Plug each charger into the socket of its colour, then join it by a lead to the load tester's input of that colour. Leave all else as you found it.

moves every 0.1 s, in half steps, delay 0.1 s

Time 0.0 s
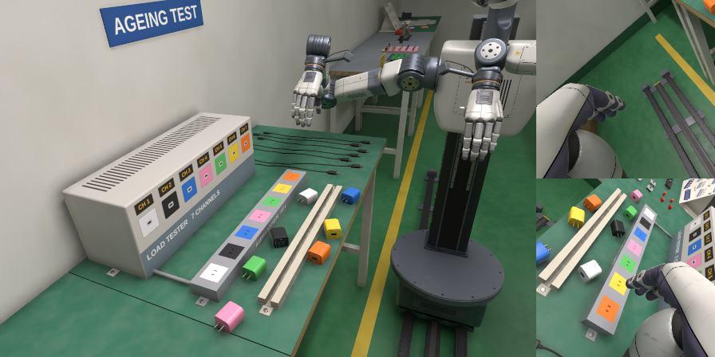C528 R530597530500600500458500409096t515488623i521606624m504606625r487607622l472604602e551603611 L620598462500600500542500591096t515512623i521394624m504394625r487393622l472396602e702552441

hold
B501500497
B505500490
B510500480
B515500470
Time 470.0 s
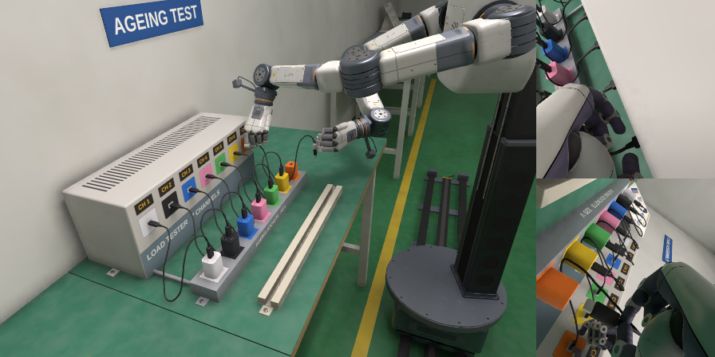C528 R526612513405511529471500404000t517537607i519551608m507545563r490543556l478542550e578571598 L482616524498597522537480591012t518473607i518434607m506457573r490459564l478461558e555554483

R447490494500512503500 L519424472495502503500r500500502l501500502
R444496494502512504500 L529424449491502505500l500500501
R448506495502512504500e508520473 L538430428487502507500
R452512496500510503500e516532477 L541436418484504508500
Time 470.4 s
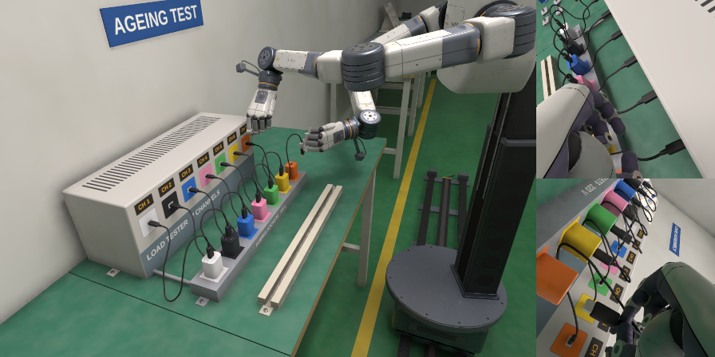C528 R516611513407509536463500407000t517537607i519551608m507545563r490543556l478542550e577571593 L486602517495598518539485591010t518471607i518435607m506456574r490459566l479461560e554547472

R458516495500508503500e522540482 L543438416484504508500
R468512498500506503500t502512493e517530485 L538444426485504506500
Rt502513493i503488491e509516492 L531456438488502506500
Rt502512494i503489492 L519470459492502504500
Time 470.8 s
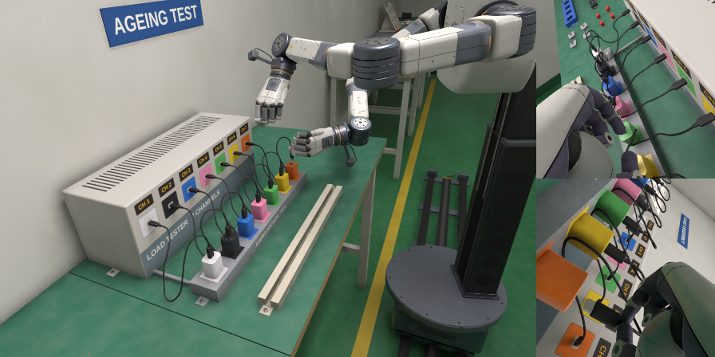C528 R509613512409507542458500409000t517537607i519551608m507545563r490543556l478542550e580578589 L494590501490599508542497591010t518471607i518435607m507456574r490459566l478461560e556542454

L509486482
R500500500 L502498497498500499500
Rt502512493
hold
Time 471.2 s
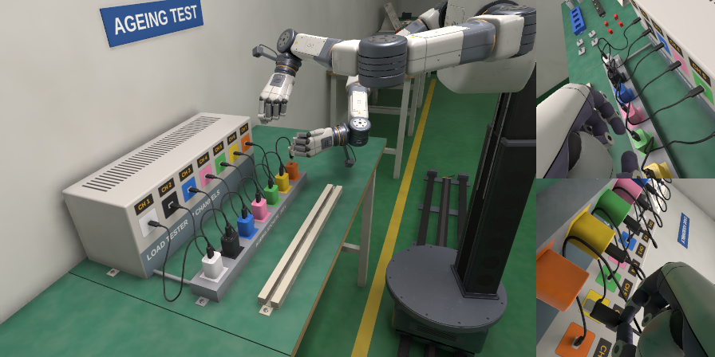C528 R509613512409507542458500409000t517537607i519551608m507545563r490543556l478542550e581578589 L495588497489599505542500591010t518471607i518435607m507456574r490459566l478461560e558540449

L500500500
R501502496498498503500e507510501
R501504493495496506500e512520501
R501512496495496506500
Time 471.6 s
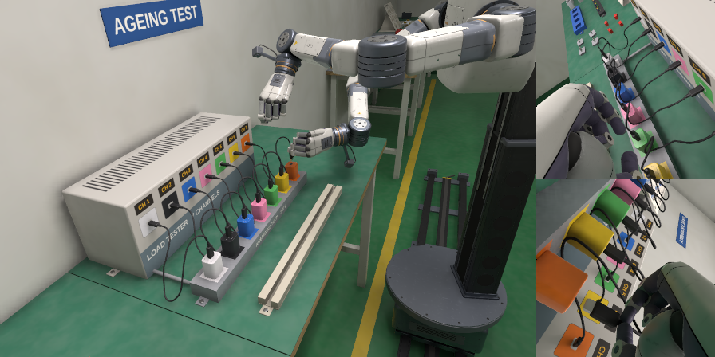C528 R509613512409506541459498409000t517537607i519551608m507545563r490543556l478542550e581578589 L495588497489599505542500591010t518471607i518435607m507456574r490459566l478461560e558540449

R498514499496498505500e514522498
hold
hold
R500500500
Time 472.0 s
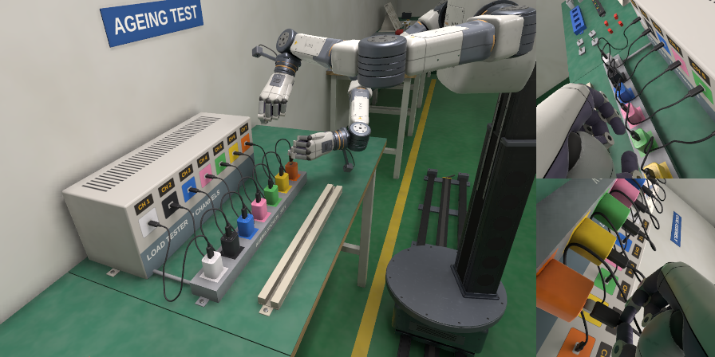C528 R508615511408505540460495408000t517537607i519551608m507545563r490543556l478542550e583583588 L495588497489599505542500591010t518471607i518435607m507456574r490459566l478461560e558540449

hold
hold
R500504500
R500510500e511516499
R503514500e517522498
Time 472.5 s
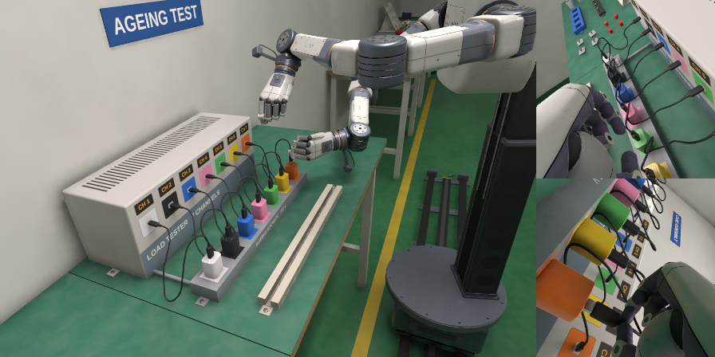C528 R508616511408504540460495408000t517537607i519551608m507545563r490543556l478542550e584583588 L495588497489599505542500591010t518471607i518435607m507456574r490459566l478461560e558540449

R503516500498500499500e517524501
R502520501498500496500t502514492i503486490e516520500
R500526503498500493500t503516490i504485488e516520500
R500530503499500492500t503518488i504483486e517520501
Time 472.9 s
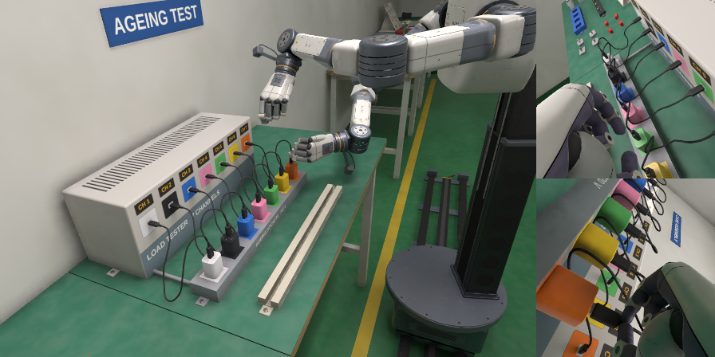C528 R509617511408506539460495408000t516537607i519551609m507545563r490543556l478542550e586587588 L496587498489599505542500591010t518471607i518435607m507456574r490459566l478461560e558540449

R501534506499500492500t505520486i505481484e517522501
R498530506t505522485i505479483
Rt506523484i506479481
R500526503
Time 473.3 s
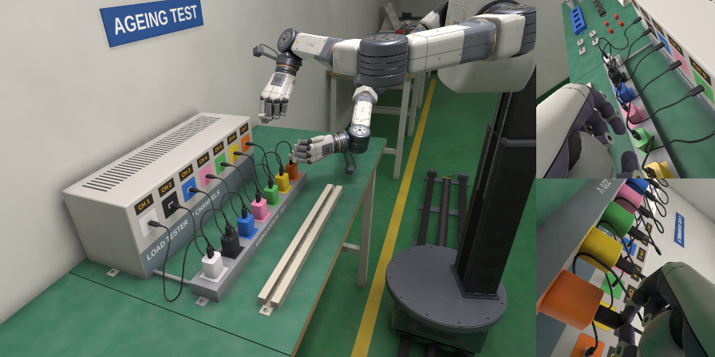C528 R509619511408509539460495408000t515537607i519551609m507545563r490543556l478542550e589589588 L496587498489599505542500591010t518471607i518435607m507456574r490459566l478461560e558540449

Ri506478481
hold
R500518503t506521485i505481483m500500501r500499501l500499501 L498498486t499511500i499488500
R500506500t504510494i502493491m500498503r500498504e512516504 L507490465t498513501
R500500500t503498499i499508497m500499506r500498507l501497505e515518504 L517478440i499490500
R500498500t502492500i498513499m500499506r500498508l501498508 L526470419t499505500
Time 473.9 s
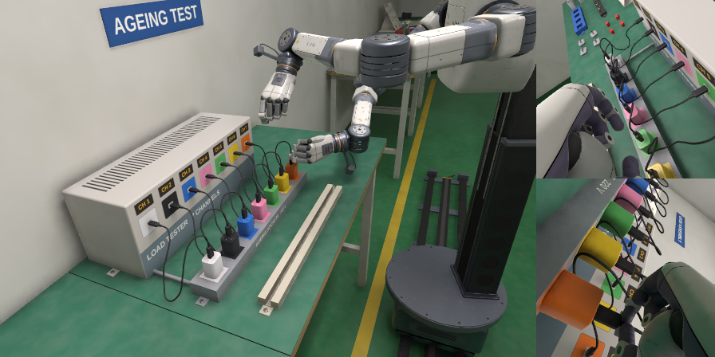C528 R509619511409509539460495408000t515538607i519551609m507545564r490542557l478542551e589590588 L497587495489599505542500591022t517479607i517427608m506456575r490459566l478461560e559540447

Rt502490501i498514500m500500506 L532464408
Rt501490501m500500502r500499503 L535464403t500500499
R512498494t501496500i500503500m500500505r500500502l500500502 L534462405e551478418
R537494486t500500499i500499501 L534462405
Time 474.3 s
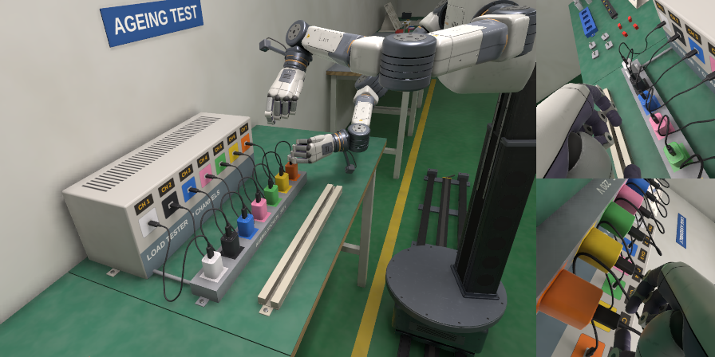C528 R509619511409510539460496408011t517529607i518566607m507544571r490540565l479539559e590592589 L502580478489599506542500591028t516483607i516423608m506456575r490459566l478461560e566537431

R560486481498500496500t500502500 L536462406
R576478484496500489500 L537460404
R579472493492500478500 L536462406
R573470507489502469500e511506529 L534464407
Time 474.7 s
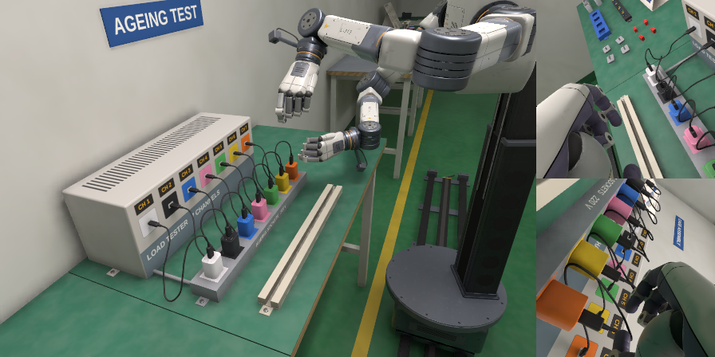C528 R519617508409513539460496408010t518529606i518565608m507544574r490540566l478539560e593594590 L509573460489599506542500591028t516483607i516423608m506456575r490459566l478461560e578534417

R565468518487502465500e505502532 L529468418
R562468521486502463500e505500532 L522476436
R561468522485502460500e499496530 L514486460
R561468522485502460500e495492526 L508492481
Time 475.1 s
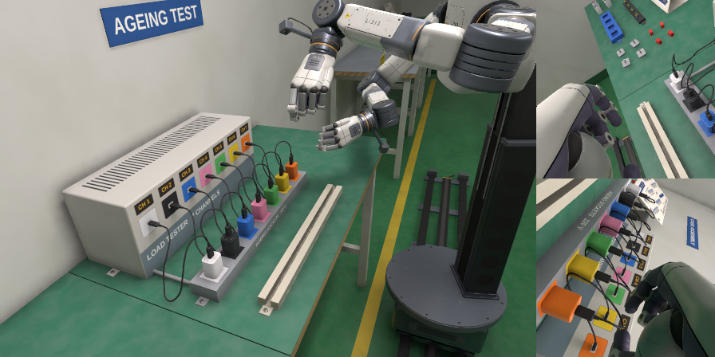C528 R533611510415536537459497409010t518529607i518565608m507544574r490540566l478539560e595595596 L515566443489599506542500591028t516483607i516423608m506456575r490459566l478461560e590532407

R560468521487500462500e498494522
R558470523486502463500e505500517
R552474521487502467500
R543480516491502473500
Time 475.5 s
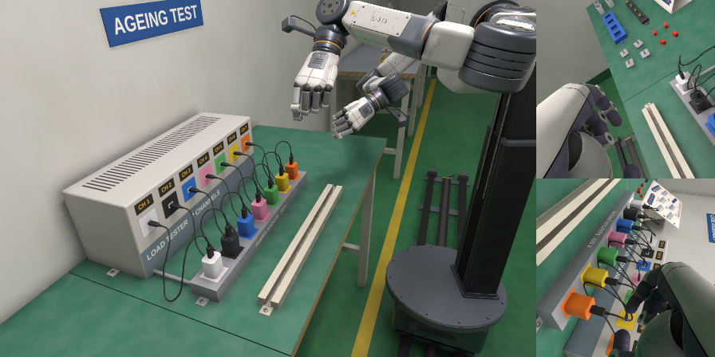C528 R545606514427560533458499409010t518529607i518565608m507544574r490540566l479539560e595594601 L516565441489599505542500591028t516483607i516423608m506456575r490459566l478461560e592532405

R528486509494500482500
hold
hold
hold
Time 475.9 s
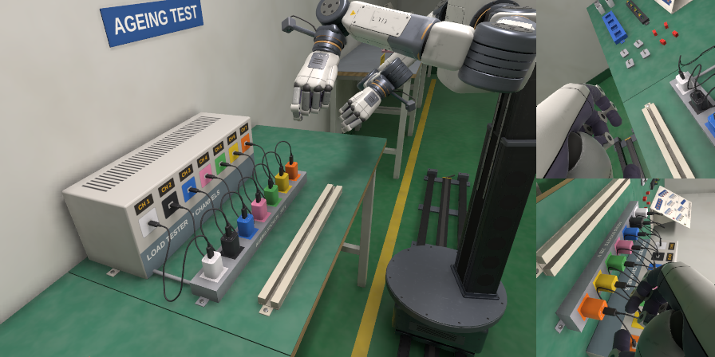C528 R552603517436571529458500409010t518529607i518565608m507544574r490540566l479539560e596595602 L516565441489599505542500591028t516483607i516423608m506456575r490459566l478461560e592532405

hold
R500500500
hold
hold
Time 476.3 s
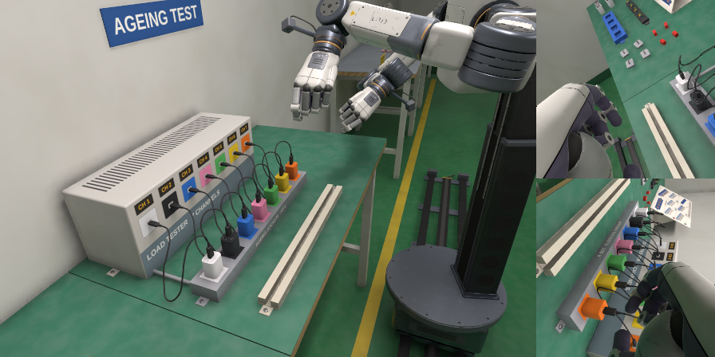C528 R552603517436571529458500409010t518529607i518565608m507544574r490540566l479539560e595595602 L516565441489599505542500591028t516483607i516423608m506456575r490459566l478461560e592532405

hold
hold
hold
hold
